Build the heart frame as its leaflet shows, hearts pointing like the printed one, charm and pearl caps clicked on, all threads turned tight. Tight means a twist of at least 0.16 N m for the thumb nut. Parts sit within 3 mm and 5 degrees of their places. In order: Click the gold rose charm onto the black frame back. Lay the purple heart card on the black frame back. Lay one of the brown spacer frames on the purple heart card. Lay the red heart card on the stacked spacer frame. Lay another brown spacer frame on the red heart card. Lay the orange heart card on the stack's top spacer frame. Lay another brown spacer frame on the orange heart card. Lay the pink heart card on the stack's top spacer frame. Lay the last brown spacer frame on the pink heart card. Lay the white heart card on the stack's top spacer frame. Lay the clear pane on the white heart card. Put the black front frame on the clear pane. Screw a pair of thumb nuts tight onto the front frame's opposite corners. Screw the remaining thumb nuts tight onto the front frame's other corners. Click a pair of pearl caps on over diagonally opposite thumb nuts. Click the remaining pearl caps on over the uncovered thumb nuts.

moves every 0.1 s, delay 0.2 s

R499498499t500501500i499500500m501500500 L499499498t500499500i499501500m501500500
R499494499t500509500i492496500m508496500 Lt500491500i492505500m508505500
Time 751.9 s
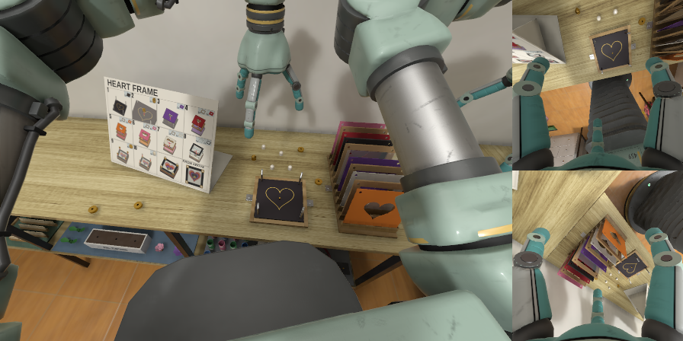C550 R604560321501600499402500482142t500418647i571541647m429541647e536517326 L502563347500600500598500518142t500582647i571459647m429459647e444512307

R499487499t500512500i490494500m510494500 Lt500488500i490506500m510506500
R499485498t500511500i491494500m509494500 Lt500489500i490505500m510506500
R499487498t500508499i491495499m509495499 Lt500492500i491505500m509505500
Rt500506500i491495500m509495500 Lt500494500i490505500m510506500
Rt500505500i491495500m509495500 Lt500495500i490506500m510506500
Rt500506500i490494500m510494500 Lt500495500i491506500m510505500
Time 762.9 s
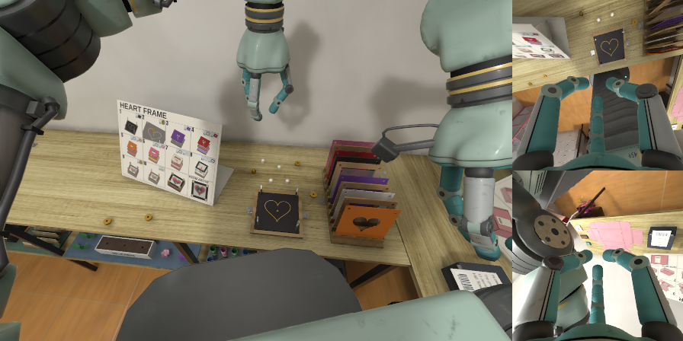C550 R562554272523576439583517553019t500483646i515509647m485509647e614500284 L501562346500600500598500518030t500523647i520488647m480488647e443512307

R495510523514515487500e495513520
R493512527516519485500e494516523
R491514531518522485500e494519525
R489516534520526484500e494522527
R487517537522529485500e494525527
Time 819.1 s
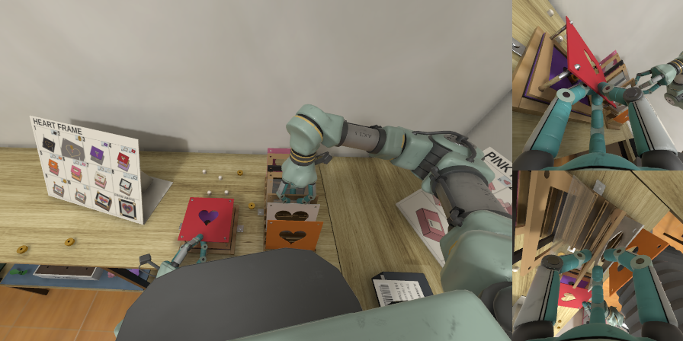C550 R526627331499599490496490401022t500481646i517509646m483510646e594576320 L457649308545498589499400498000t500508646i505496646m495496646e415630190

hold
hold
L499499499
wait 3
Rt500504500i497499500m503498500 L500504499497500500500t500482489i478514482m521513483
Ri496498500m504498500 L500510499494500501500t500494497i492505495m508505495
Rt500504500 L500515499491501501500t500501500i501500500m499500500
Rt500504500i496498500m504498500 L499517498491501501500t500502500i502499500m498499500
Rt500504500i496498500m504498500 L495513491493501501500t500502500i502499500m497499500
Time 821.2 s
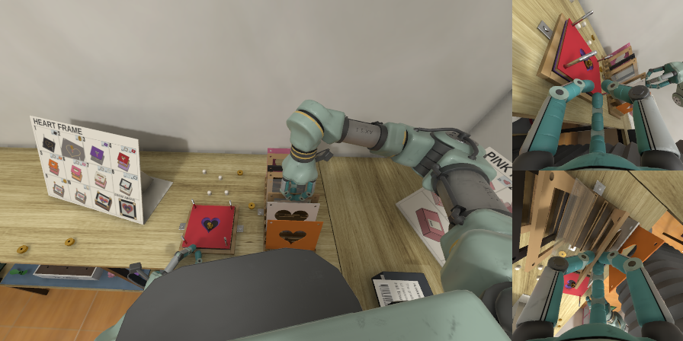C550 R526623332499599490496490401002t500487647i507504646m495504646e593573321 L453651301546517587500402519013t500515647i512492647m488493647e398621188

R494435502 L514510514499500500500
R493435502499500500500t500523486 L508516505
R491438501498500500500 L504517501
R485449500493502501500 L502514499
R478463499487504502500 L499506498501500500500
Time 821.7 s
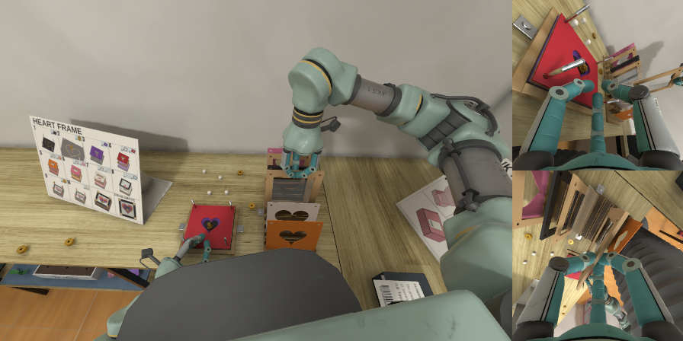C550 R524599334499600490496490401000t500489646i506504645m496504645e590558325 L458651308546521586501403523013t500515647i512492647m488493647e395623198

R473480498483506504500 L492490493506500500500
R472493498482507504500 L487476488510500500500
R479499498486505504500 L487474488511500500500
hold
hold
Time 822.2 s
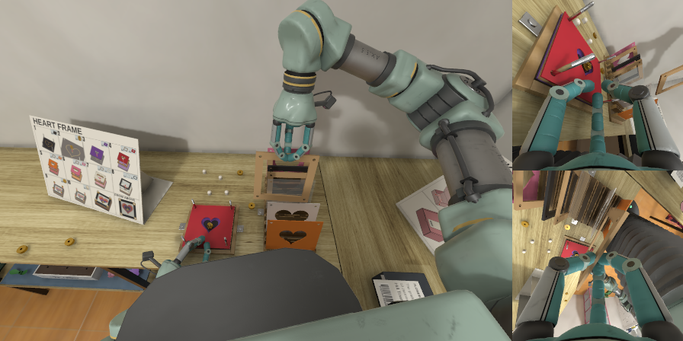C550 R516586334495597475491475404000t500489646i506504645m496504645e582551329 L457652307546517587501402519013t500515647i512493647m488493647e398624195

R499500498
L500498499
hold
R499499499499501500500 L500497498501500500500t500504500i504498500m496498500
R491501498493503501500 L502487496507504498500t500509500i509495500m491495500
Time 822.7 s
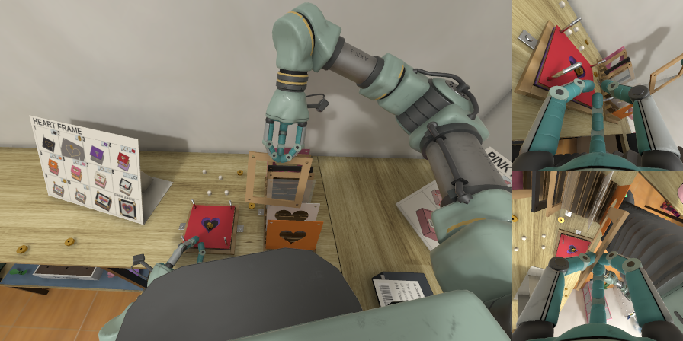C550 R512587334493595468490468406000t500489646i506504645m496504645e579553330 L455647305546512588501401513013t500515647i512493647m488493647e400623190

R481504498486505503500 L503476493513508497500t500509500
R473507497481507504500 L504468491519512495500
R469509497478508505500 L503463490521513495500
R467509496478509505500 L503462490523514494500
R467509496477509506500e470532502 L503461489523514494500e502505508
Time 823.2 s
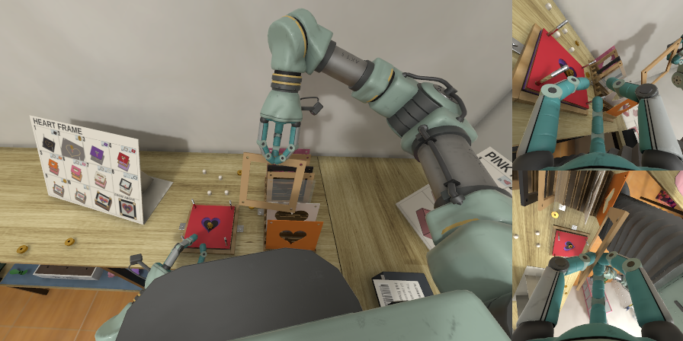C550 R508588333489590459487458410000t500489646i506504645m496504645e575556331 L456642303552502586499400503031t500524647i520488647m480488647e403624189

R468509496477509506500 L504460489523514494500
R468509496477508506500 L504460490523514494500
R468509496477508506500 L504460490523514495500
R468509495477509506500 L504462491522513495500
R468510495477509506500 L503472493517510496500
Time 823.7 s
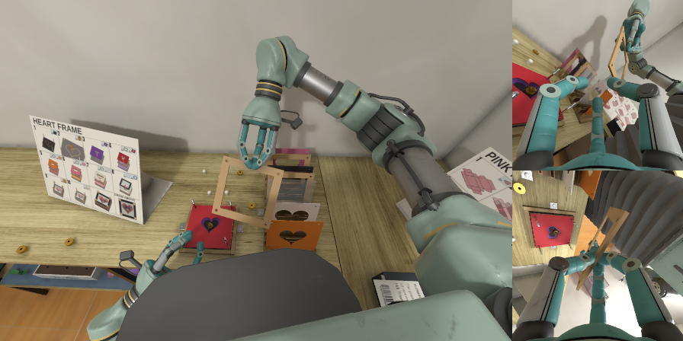C550 R495591331477573436481432429000t500489646i506504645m496504645e565568332 L457627299565474571489404475033t500525647i521488647m479488647e404626190

R469509495478508505500 L502483495
R478506496484506504500
R487503497
hold
hold
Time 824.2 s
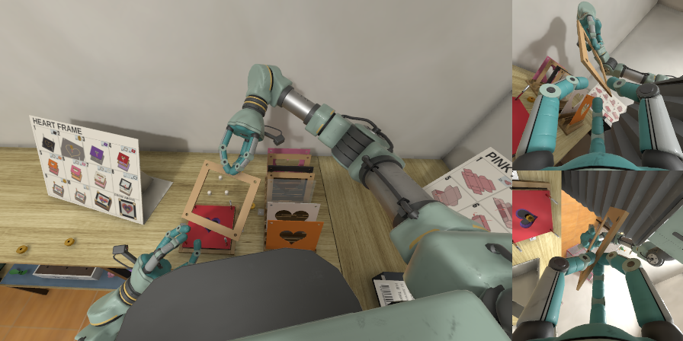C550 R483594329466550420480413454000t500489646i506504645m496504645e555578330 L458617296571458556481412458033t500525647i521488647m479488647e404627195

hold
hold
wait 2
L502499500
hold
hold
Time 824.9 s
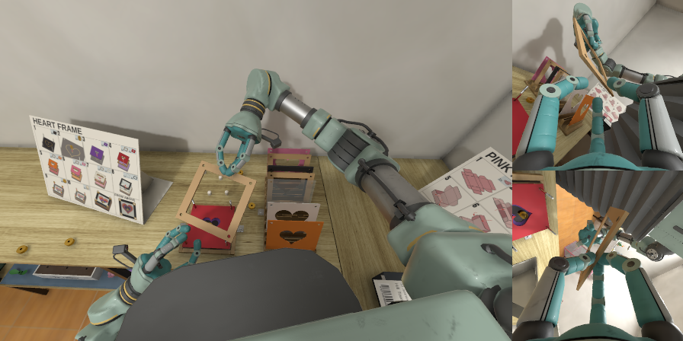C550 R481595329464547420481412457000t500489646i506504645m496504645e554580329 L458616296571457556480412457033t500525647i521488647m479488647e404627196

hold
hold
L508493505500500502500t500495500i496503500m504503500
L515488511500499504500
L520484514t500495500i495503500m504503500
L520485513500500503500t500495500i495502500m505503500
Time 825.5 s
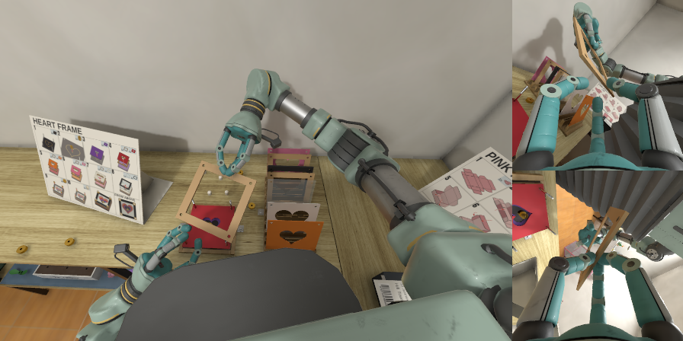C550 R481595329464547420481412457000t500489646i506504645m496504645e554580329 L460616297572458556481412457029t500522647i520489647m481489647e404628196

L514488509500500502500t500495500i495502500m505502500
Lt500495500i495503500m505502500
L504496501t500495500i495503500m505503500
Lt500495500i495503500m505503500
Lt500495500i495503500m505503500
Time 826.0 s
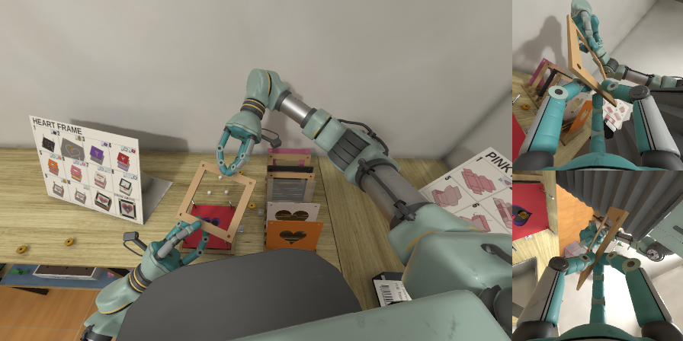C550 R481595329464547420481412457000t500489646i506504645m496504645e553580329 L465612302573460556484411457014t500515647i513493647m487492647e404629201

Lt500500499i499501500
Lt500491495i489507493m511507493
Lt500482489i479513484m521513484
Lt500475484i473517476m526517476
Li476516479m523516479
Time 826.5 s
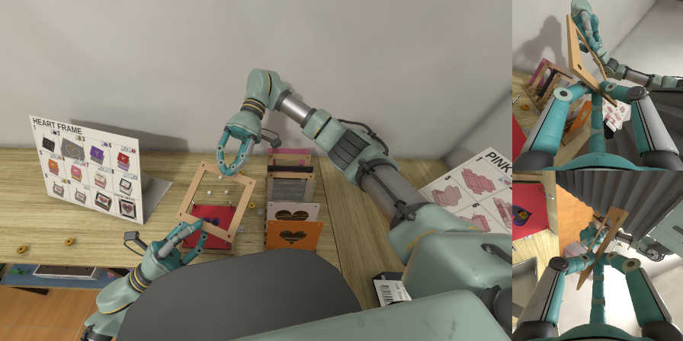C550 R481595329464547420481412457000t500489646i506504645m496504645e554580329 L465612302573460556484411457003t500512646i507495646m494495646e404629201

L500499499t500477485i475516478m524516478
Lt500477486i475516479
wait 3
L500499498
hold
hold
R501499499t500518490i479488485m520487484 L500501499
R500501500t500506497i492496495m507495495 L499502499
R500503500t500499500i501500500m499500500 L499504500
R501503502t500498500i502501500m498501500 L498506500499499500500
R508497510502500499500t500497500i503501500m498501500 L497512501496497501500
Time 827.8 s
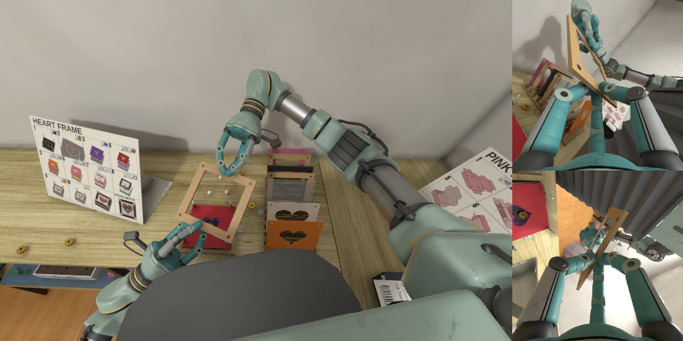C550 R481595329464547420481412457001t500488646i507504645m496504646e553580329 L465612302573460556484411457000t500510646i505495645m495495645e404629201

R516491516504499499500t500497499i503502499m497502499 L496518502493494501500
R525492510510496498500t500493499i506504500m491504500 L494523503490491502500
R531498498516494496500i506504501 L494525503489490502500
R534505485521492495500t500498500i505503501m493503501 L493526503488489502500
R535508479523492494500t500501501i503501501m496501501e536499496 L494527503488489502500
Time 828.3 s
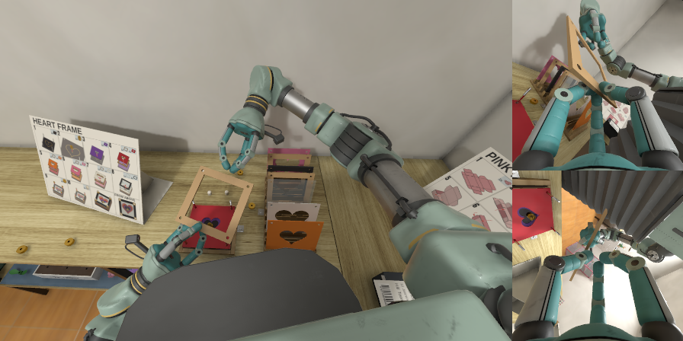C550 R485594333465550421480413454011t500483646i511507645m491507645e555576331 L464617303570464561487409462000t500510646i505495645m495495645e405629199

R535510477524491494500e535501494 L494527504488489502500
R535510477523491494500e535500493 L493527504488489502500
R535510477523491495500 L493527504488489502500
R535511477523491495500 L493527504488489502500
R535511476524491494500 L493526504488489502500
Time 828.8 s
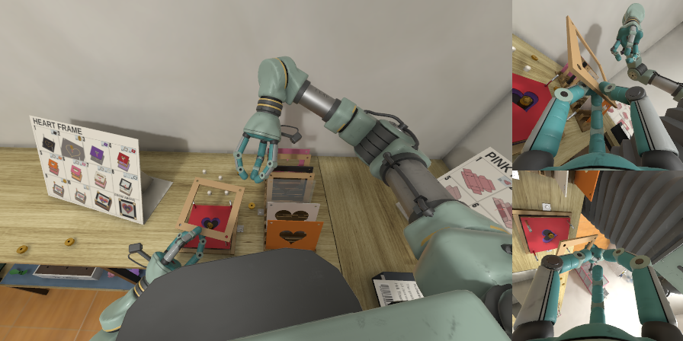C550 R497598327477573436481432429021t500481647i516509646m484509647e568575329 L461628305561477575494403475000t500510646i505495645m495495645e409629193

R535511476524491494500 L494525504489490501500
R535511476523491494500 L494524504490491501500
R535511476523491494500 L495522503491492501500
R535511476523491494500 L496515502493494501500
R534514477523492495500
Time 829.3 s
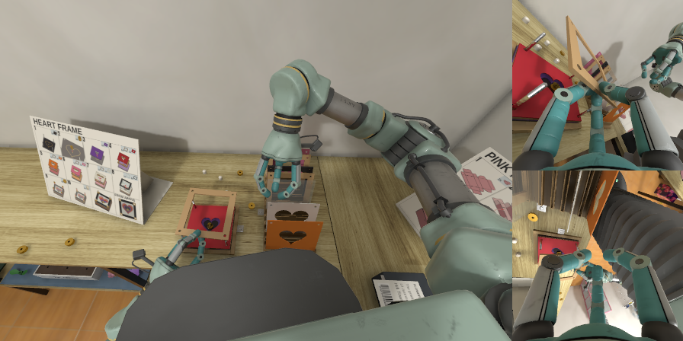C550 R511603319489591460486459410021t500481647i516509646m484509647e581573326 L458639307551490586498401490000t500510646i505495645m495495645e412629190

R529526480519493496500
R522538484514495497500
R513534490508496498500
hold
R502508498502499499500
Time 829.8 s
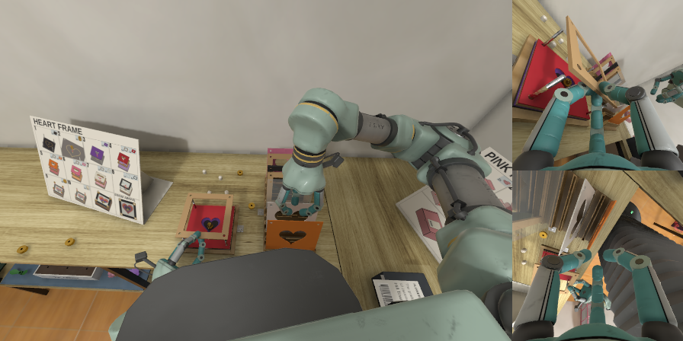C550 R523612313498599486494486401021t500481647i516509646m484509647e591572322 L456643308546496589500400496000t500510646i505495645m495495645e413629189

L500499499
R500500498
hold
R500500498t500501500m501500500
R500507498t500504498i496498498m505497498 L500502499499500500500
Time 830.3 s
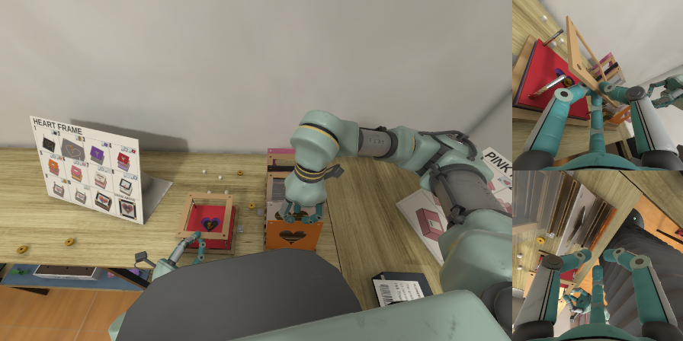C550 R525617311500599490496490401021t500481647i516509646m484509647e593575321 L456643308546496589500400496000t500510646i505495645m495495645e413629189

R500514498t500501500i500501500m501500500 L500505499
R500519497t500503499i496498499m504498498 L500507499498499500500
R500520497t500505498i493496497m506496497 L500508499
R500519497t500499501i501500501m498501501 L500509499
R500517497 L500510499
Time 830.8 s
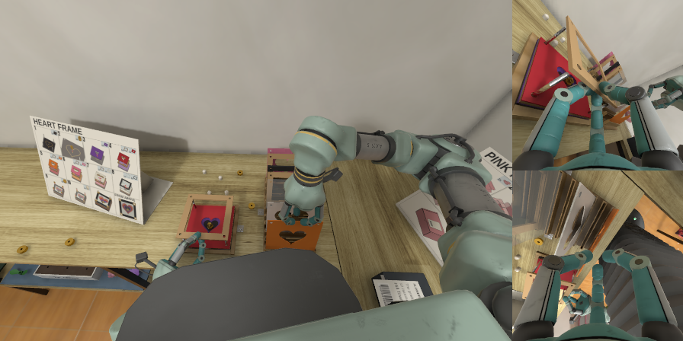C550 R525621311500599489496489401017t500483646i514509646m486508646e593577320 L456645308546497589500400497000t500510646i505495645m495495645e413629189

R500512497 L500508499
R500507498t500499500m498501501
hold
hold
hold
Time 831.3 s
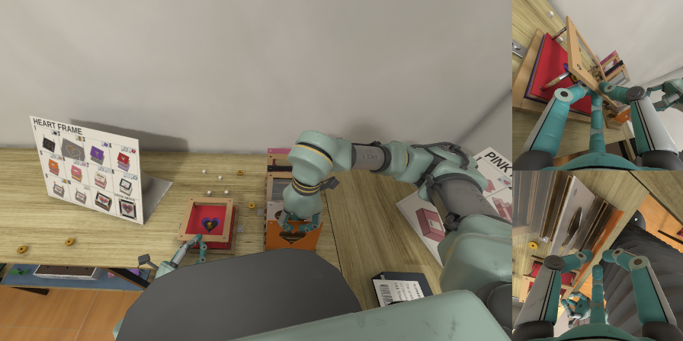C550 R525627310500599489496489401018t500482647i515508646m485509647e593581318 L456648308545498589500400498000t500510646i505495645m495495645e416630189

Rt500504500i497498500m504498500 L500505499497500500500t500482490i481512485m519513485
Ri496498500 L500510499494501500500t500494497i493505496m507505496
Rt500504500i496498500m505497500 L500515499492501501500t500501500i501500500m499500500
Rt500505500i496497500m505497500 L499516498491501501500t500502500i502499500m498499500
Ri496497500m505497500 L496512491493500501500t500502499i502498499m498498499
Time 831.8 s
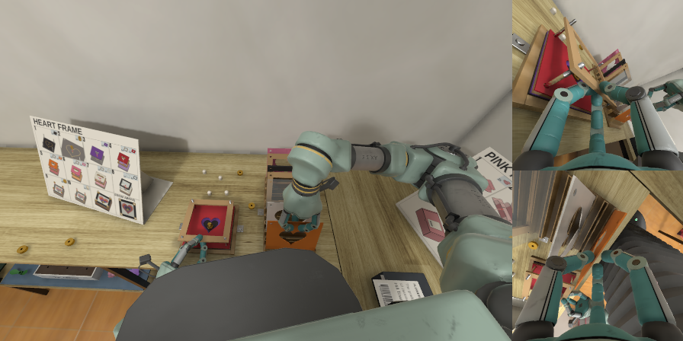C550 R525627310500599490496490401012t500486646i512507647m488507647e593581318 L456650308546501589500400501002t500511646i506495645m494495645e415630190

Rt500505500i495497500m505497500 L491506483
Rt500499500i495497500m505497500 L488502476
Rt500505497i494496496m507496496 L487499474499500500500i501500500m499500500
Rt500514492i484490488m517489487 L490494480496500500500i502500501m498499501
R500496500t500523486i475486478m526485477 L494488487492500500500t500500501i503500502m496499502
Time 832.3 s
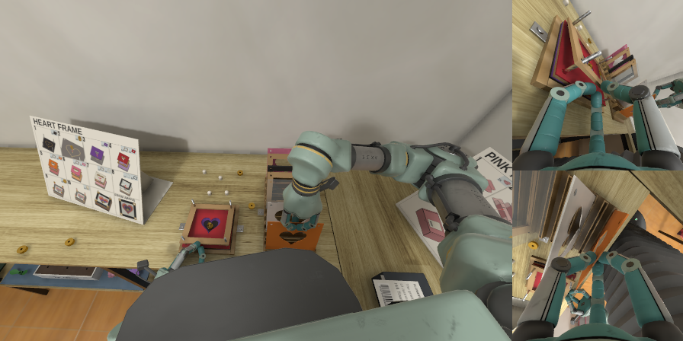C550 R525627310500599490496490401003t500488647i508504648m493504648e594581318 L454655303546508589501400509007t500514646i508493644m492493645e410627188

R500480503t500523485i473485476m527484475 L499481498489500500500t500501501i504499502
R499462506t500523485 L505477507489500500500m497500501
R497446507i474485477e492469515 L512481519491500500500
R496439506m526484476e489467516 L518489526m498500500
R495436504t500522486e486463517 L518501522i501500500
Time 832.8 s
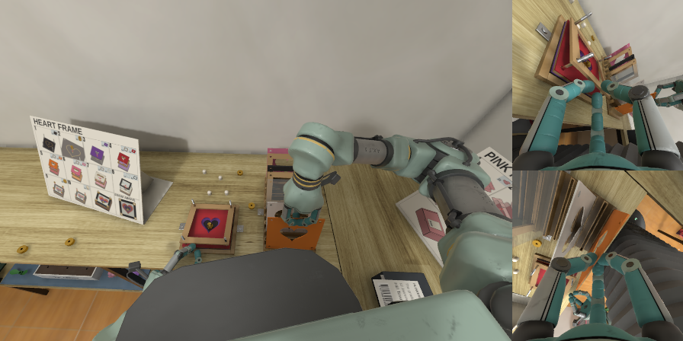C550 R525621312500599490496490401000t500491645i506503645m496503646e593578320 L453650301546517587500402519013t500515646i512493646m488492646e399621187

R495435502 L514510514
R494436501 L509515506
R492438503498500501500 L506516506i505494503
R487450508493502502500 L505514506i508491505
R480464512487504503500 L502509505501501500500i511489507
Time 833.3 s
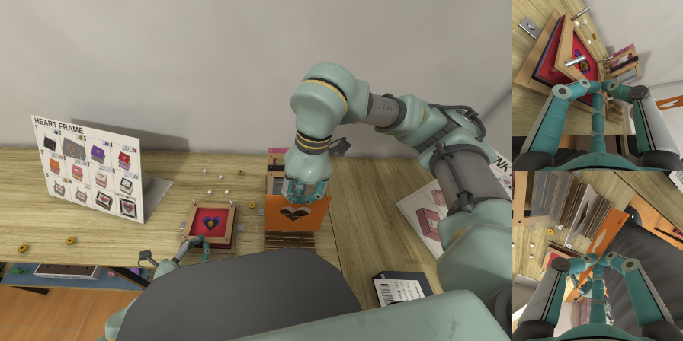C550 R523597314500600490496490401000t500491645i506503645m496503646e589564327 L458650307545520587501403523009t500515647i508501642m487494646e394622199

R475482514482506504500 L496496500506501500500i513485509m498494503
R473494514481507505500 L489484495510501500500i514482510
R480501510486506504500 L488483494510501500500i516481510m498492504
Li516481507m499496501
R495499500 L495493496i513485505m500500499
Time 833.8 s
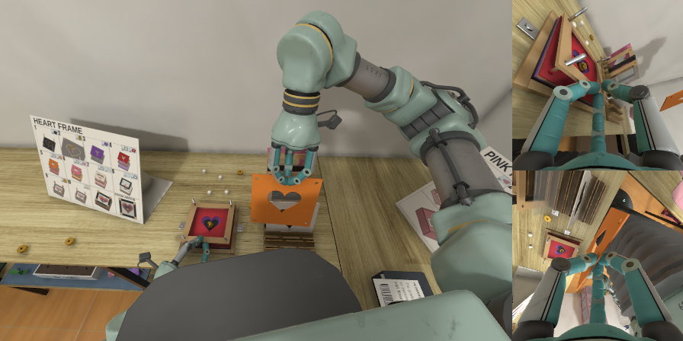C550 R514586317495596472491472404000t500491645i506503645m496503646e581557329 L456649306546515588501401517011t500515647i508497645m486493647e398624195

Li510489503m501502499
R500499499500500500500 Li508493502
Li506495501
Li504497501
L498501499499500500500i503498500
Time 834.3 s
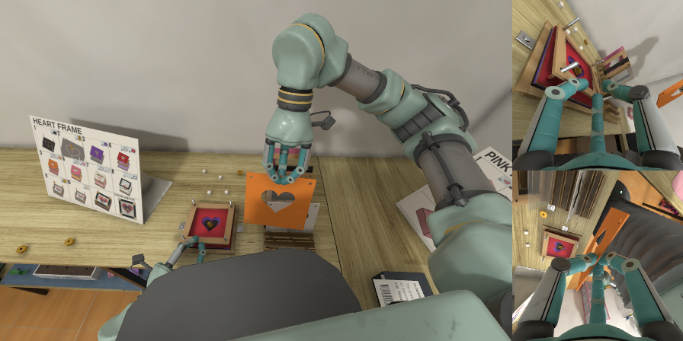C550 R512586318493595468489468406000t500491645i506503645m496503646e579560330 L455646305546511588501401512020t500515647i518486649m487492647e400623190

L496500493493500500500i502500500
L493498488486500500500i501500500e455474515
L492492484482500501500i500501500e442464522
L493487486482500501500i496504499
L499484495486500501500i495505498
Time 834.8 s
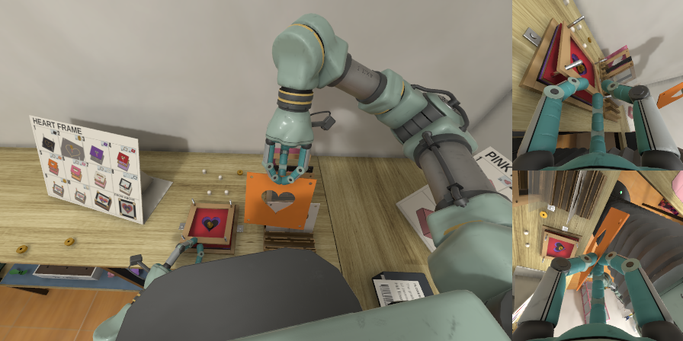C550 R512586318493595468489468406000t500491645i506503645m496503646e579560329 L454646303546518587501402520020t500515647i519487649m487492647e395621191

L506483507i495504498
L513487518
L516494523
L514503519
L509509512i500501500
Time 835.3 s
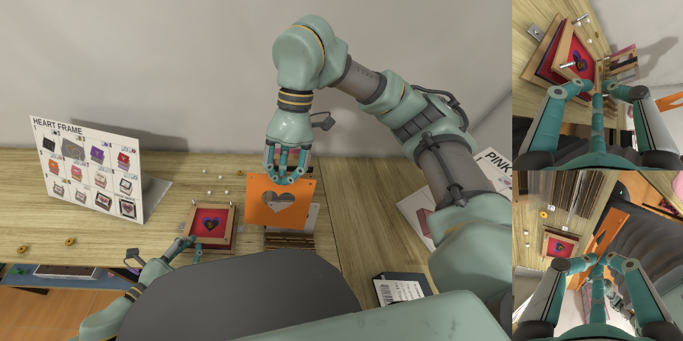C550 R512587318493595468489468406000t500491645i506503645m496503646e580560329 L455642304546531583501406534015t500515647i514491647m487492647e380612202

R500498498 L505513505
R500498498 L503514501
L502514499
L502514499
L502514499
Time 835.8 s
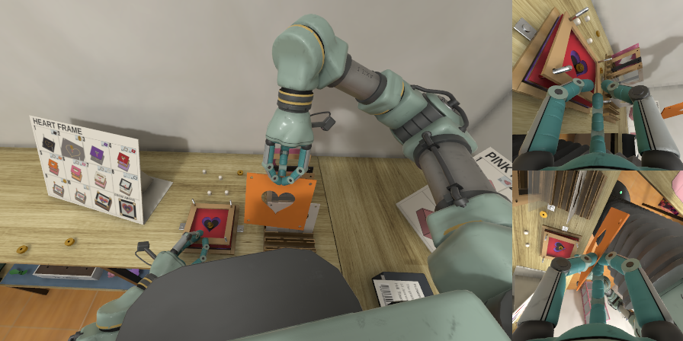C550 R512587317493595468489468406000t500491645i506503645m496503646e580560329 L458646308546531583501406534015t500515647i514492647m487492647e383616208

L502516499
L502515499
L501511498501500500500
L495495493508500500500
L488478488514500499500
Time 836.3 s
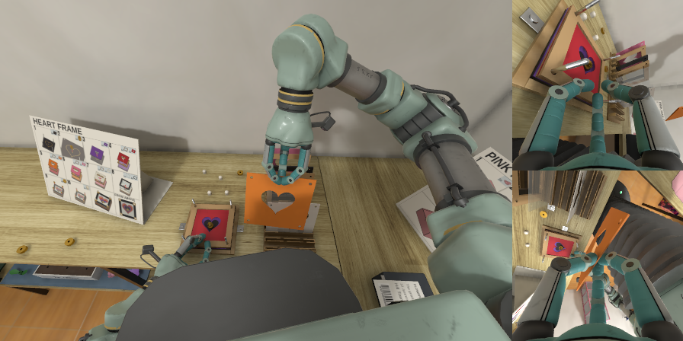C550 R512587317493595468489468406000t500491645i506503645m496503646e580560329 L458652308546531583501406534014t500515647i513493647m487492647e386619206

L488475487514500499500
hold
hold
hold
hold
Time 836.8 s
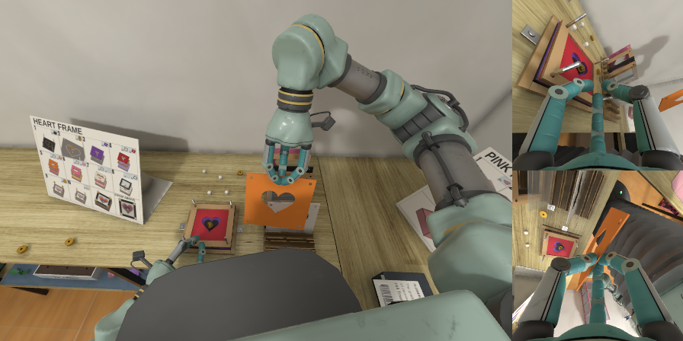C550 R512587317493595468489468406000t500491645i506503645m496503646e579560330 L455646305546520586501402522014t500515647i513493647m487492647e391619196

hold
R491501503493502502500 L501490496507503499500t500504500i503498500m497498500
R481504507486505503500 L502481494513507497500t500509500i508495500m492495500
R473507512480507505500 L503474491518510496500t500509500
R470509514478508505500 L503471491521511495500
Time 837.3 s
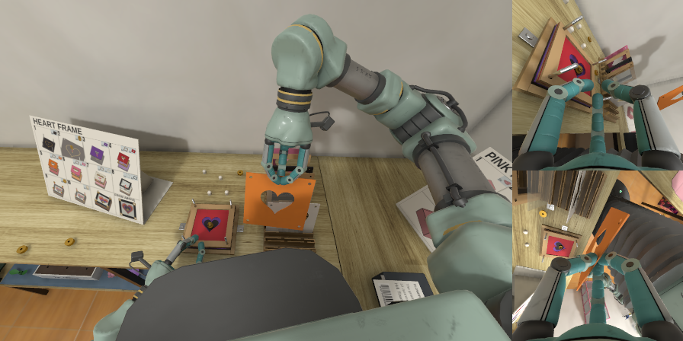C550 R511587318492594466489465407000t500491645i506503645m496503646e579560329 L455645305547516587500402518018t500517647i515492647m486492647e392620195

R469509514478508506500 L503470491522511495500
R468509513477509506500 L503469490522511495500
R468509513477509506500e471527500 L503469490522511495500
R468510513477509506500 L503469490522512495500
R468510513477509506500 L504469491522512495500e506509513
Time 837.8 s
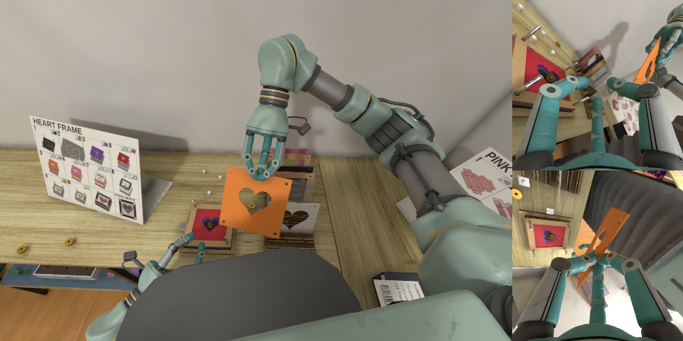C550 R499590322481579442483439423000t500491645i506503645m496503646e571568330 L456633301559491580495400492033t500525647i521488647m479487647e402623188

R468509513478509506500 L504468492522512495500
R468510513478509505500 L503468492522511495500
R470509512479508505500 L503470492521511495500
R478507509484506504500 L502477494515508496500
L502486496
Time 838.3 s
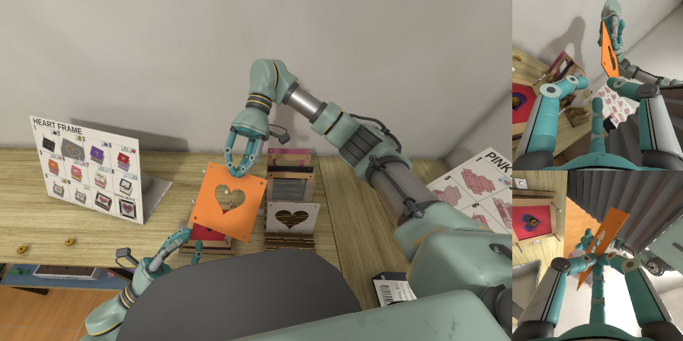C550 R486594327468557424480418447000t500491645i506503645m496503646e559578330 L458621298569466564486407466033t500525647i521488647m479487647e405627191

L502493497504502499500
hold
hold
hold
hold
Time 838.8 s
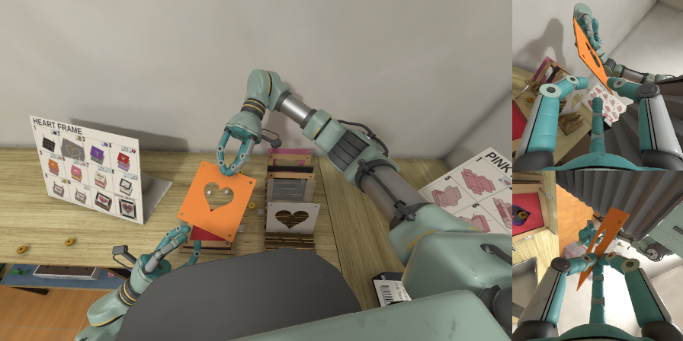C550 R481595329464547420481412457000t500491645i506503645m496503646e554580329 L458617296571457556481412457033t500525647i521488647m479487647e406628195

L500499500
hold
L501499501
hold
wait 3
L509494506500500501500t500495500i495502500m505503500
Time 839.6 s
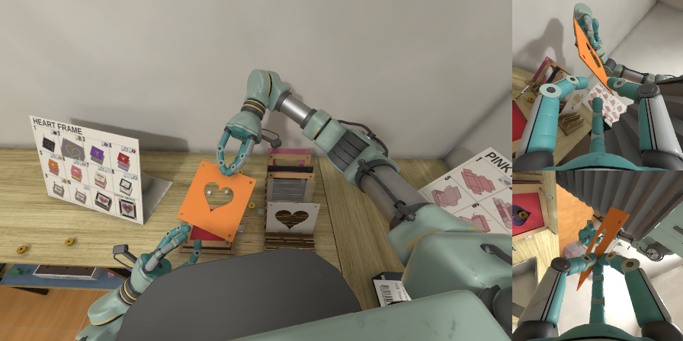C550 R481595329464547420481412457000t500491645i506503645m496503646e554580329 L459617297571457556481412457033t500525647i521488647m479487647e406628195

L517489512501500502500
L522485516t500495500i495503500m505503500
L521484515t500495500i495503500m505503500
L515488510t500495500i496503500m505503500
Lt500495500i495503500m505503500
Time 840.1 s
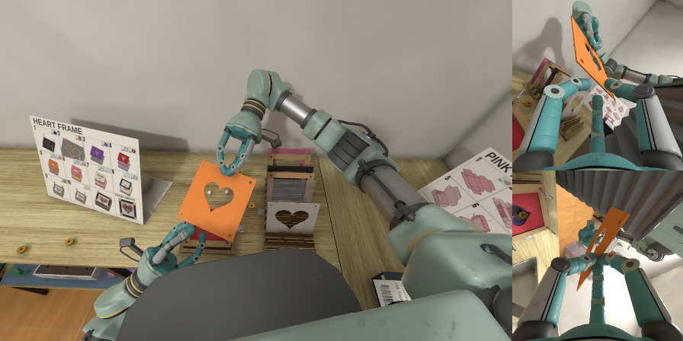C550 R481595329464547420481412457000t500491645i506503645m496503646e554580329 L463614300572458555482412456022t500519647i517490647m484490647e406630198

Lt500495500i495503500m505503500
Lt500495500i495503500m505503499
Lt500495500i495503499m506504499
Lt500495500i495503500m505503500
Lt500500499i495503500m500501500
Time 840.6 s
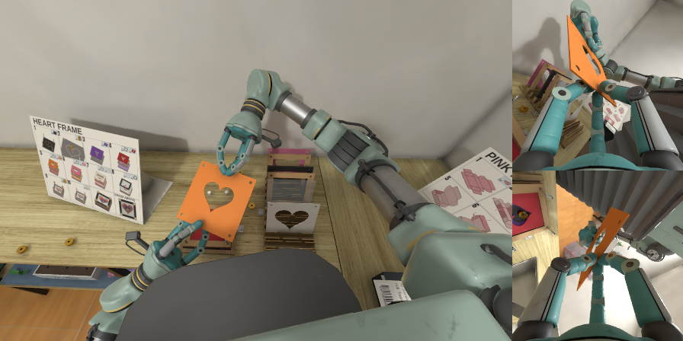C550 R481595329463547420481412457000t500491645i506503645m496503646e554580329 L466612302572458555482412456006t500511647i510494647m491494647e407631201

Lt500498499i497502499m502501499
Lt500489495i489507492m513508492
Lt500480489i479513483m523514483
Lt500475484i473517475m529517474
Lm528517475
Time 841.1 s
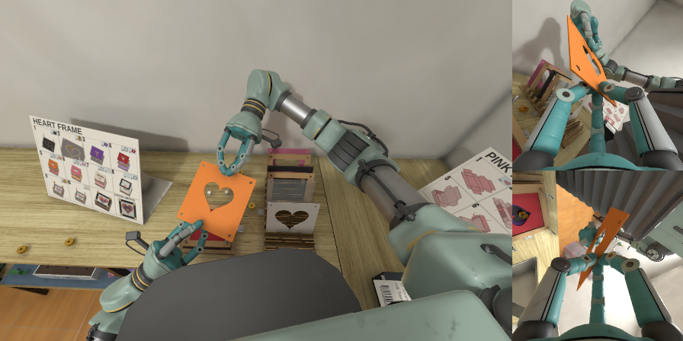C550 R481595329464547420481412457000t500491645i506503645m496503646e554580329 L466612302572458555482412456000t500509647i506496647m494496647e407631201

Li473516476
hold
hold
L501499498
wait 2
R501499499t500512494i486492490m514491490 L500500498
R500501499t500501500i499500500m501500500 L500502499
R500502500t500499500i501501500m499501500 L499504499
R501503502t500498500i502501500m498501500 L498506500499499500500
R507497512501499500500t500497499i503501499m497501499 L497511501496497501500
R515491522504499499500t500492500i507503500m492504500 L495517502492494502500
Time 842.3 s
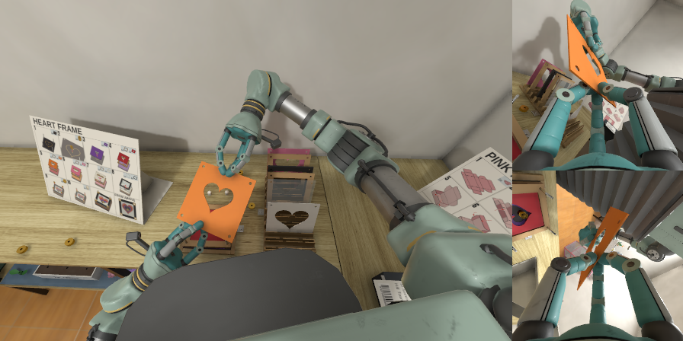C550 R481595329463547420481412457002t500490646i507505646m494505647e553581329 L466613302572458555482412456000t500508646i505496646m495496646e407631201

R524491525510497498500t500490499i507504500m491504500 L494522503490491502500
R531498522516495496500t500494500i506504501 L494525504488490502500
R535504517521492495500t500499501i504502501 L494526504488489502500
R537508514523491494500t500501501 L493526504487489503500
R537509513524491494500 L493526503487489503500
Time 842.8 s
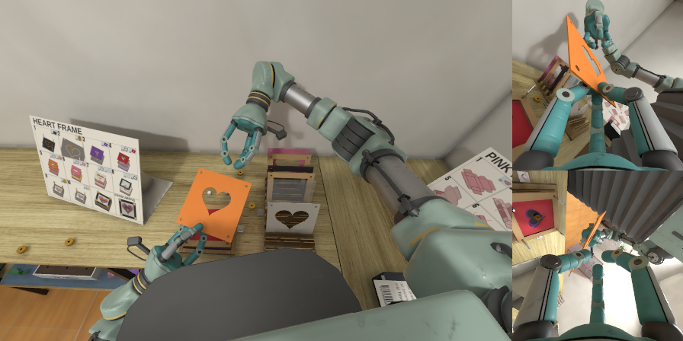C550 R487595336466554423480416450020t500480646i514508646m485509646e555572331 L464620303568465564487408464000t500508646i505496646m495496646e409631197

R537510512524491494500 L493526503487489503500
R536510512524491495500 L493526504487489503500
R536510512523491495500e527489497 L493526504487489502500
R537511512524491494500 L493526504488489502500
R537511512524491494500 L493526504488490502500
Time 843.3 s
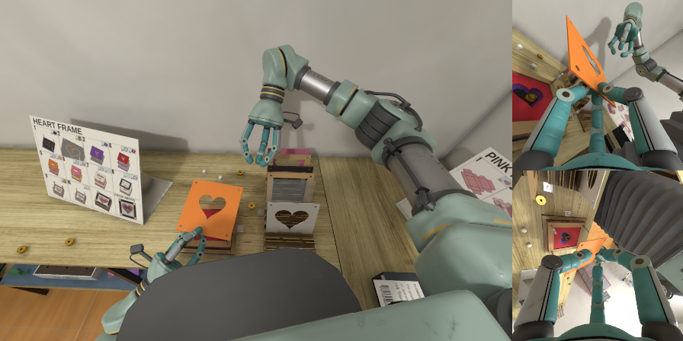C550 R501599342479577440482436425022t500480647i516509646m484509646e566564332 L460630306559479578494403478000t500508646i505496646m495496646e412630192

R536511512524492494500 L494524504489490502500
R536511512524492494500 L494522503490491502500
R536511511524492494500 L496515502493494502500
R535514511523491495500
R530526509519493495500
